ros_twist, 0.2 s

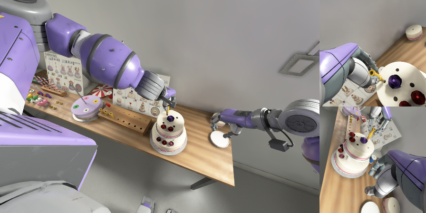R 386 -131 245, 0 1 -100, 50 86 0, 30, tips 15 24 125, 23 69 125, 6 70 125, -10 40 66. L 437 109 250, 4 1 -100, -98 21 -4, 10, tips 15 -35 124, 24 -59 125, 6 -60 125, -11 -43 56. Base. Head 20 48. Camera 100 27 634, 63 23 -74, 34 -94 0

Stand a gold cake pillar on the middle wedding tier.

right_twist: {linear: {x: 0.000, y: 0.000, z: 0.000}, angular: {x: 0.00, y: 0.00, z: 0.00}}
right_gripper: {position: 0.030}
right_thumb: {thumb_x: 0.000, thumb_y: 0.000, thumb_z: 0.000}
right_index: {index_x: 0.000, index_y: 0.000, index_z: 0.000}
right_middle: {middle_x: 0.000, middle_y: 0.000, middle_z: 0.000}
right_ring: {ring_x: 0.000, ring_y: 0.000, ring_z: 0.000}
left_twist: {linear: {x: -0.002, y: 0.001, z: -0.018}, angular: {x: 0.01, y: -0.02, z: 0.00}}
left_gripper: {position: 0.000}
left_thumb: {thumb_x: 0.000, thumb_y: 0.000, thumb_z: 0.000}
left_index: {index_x: 0.000, index_y: 0.000, index_z: 0.000}
left_middle: {middle_x: 0.000, middle_y: 0.000, middle_z: 0.000}
left_ring: {ring_x: 0.000, ring_y: 0.000, ring_z: 0.000}
cmd_vel: {linear: {x: 0.000, y: 0.000}, angular: {z: 0.00}}
head: {pan: 0.00, tilt: 0.00}
